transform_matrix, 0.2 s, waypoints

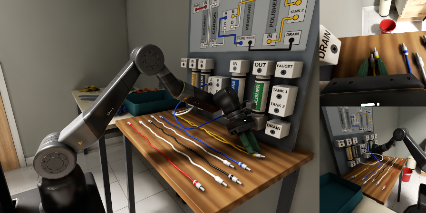R 694 -278 821, 1 -65 -76, -100 -2 0, 26. Base. Camera 95 -628 1171, 47 83 -29, 87 -50 -1
matrix: 0.013 -1.000 0.014 0.694 -0.763 -0.019 -0.646 -0.278 0.646 -0.003 -0.763 0.821; gripper: 0.026
base: 0.000 0.000 0.000

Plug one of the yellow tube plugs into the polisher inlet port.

matrix: 0.011 -1.000 0.013 0.693 -0.765 -0.017 -0.644 -0.277 0.644 -0.003 -0.765 0.816; gripper: 0.000
base: -0.001 0.000 0.000
